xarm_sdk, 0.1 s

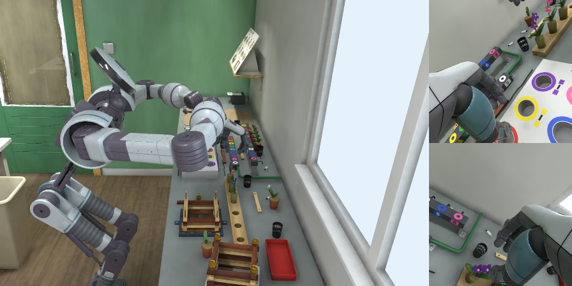R 699 2 213, 0 1 -100, 100 -8 0, 36, tips 21 29 153, 34 86 155, 9 86 154. L 593 287 120, 0 -1 -100, -90 44 0, 36, tips 22 -30 153, 34 -86 155, 9 -87 154. Base. Camera 516 -1567 976, 5 91 -42, 100 -4 3
right.set_servo_cartesian([699.1, 1.6, 213.1, -179.8, -0.6, 85.6])
right.set_gripper_position(258)
right.move_thumb(20.9, 29.2, 153.0)
right.move_index(34.2, 85.7, 154.7)
right.move_middle(9.3, 85.9, 154.3)
left.set_servo_cartesian([593.5, 286.6, 119.8, 180.0, -0.5, -115.8])
left.set_gripper_position(258)
left.move_thumb(21.6, -29.8, 153.0)
left.move_index(33.5, -86.1, 154.7)
left.move_middle(9.4, -86.5, 154.4)
base.move(0.0, 0.0, 0.0)

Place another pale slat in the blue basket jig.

right.set_servo_cartesian([699.0, 0.8, 213.0, -179.8, -0.7, 85.6])
right.set_gripper_position(260)
right.move_thumb(20.9, 28.6, 153.1)
right.move_index(34.2, 85.8, 154.7)
right.move_middle(9.2, 85.9, 154.3)
left.set_servo_cartesian([593.6, 285.8, 119.7, 180.0, -0.4, -115.8])
left.move_thumb(21.8, -29.9, 153.0)
left.move_index(33.5, -86.9, 155.0)
left.move_middle(9.4, -86.8, 154.6)
base.move(5.4, 16.4, 0.0)
